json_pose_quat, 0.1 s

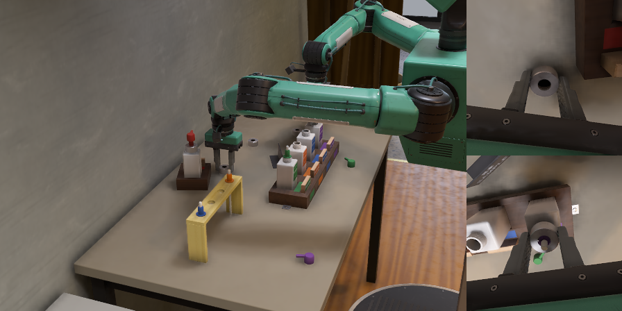R 461 -114 145, 0 0 -100, 7 -100 0, 35. L 684 110 16, 0 0 -100, 100 7 0, 35. Base. Camera -104 1645 867, 40 -81 -43, -90 -43 -3
{"right": {"position": [0.461, -0.114, 0.145], "rotation": [0.001, -0.999, -0.034, 0.000], "gripper": 0.035}, "left": {"position": [0.684, 0.110, 0.016], "rotation": [0.001, -0.684, -0.730, -0.001], "gripper": 0.035}, "base": [0.000, 0.000, 0.000]}

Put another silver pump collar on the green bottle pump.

{"right": {"position": [0.461, -0.113, 0.139], "rotation": [0.001, -0.999, -0.034, -0.001], "gripper": 0.000}, "left": {"position": [0.683, 0.110, 0.016], "rotation": [0.000, -0.684, -0.730, -0.001], "gripper": 0.000}}
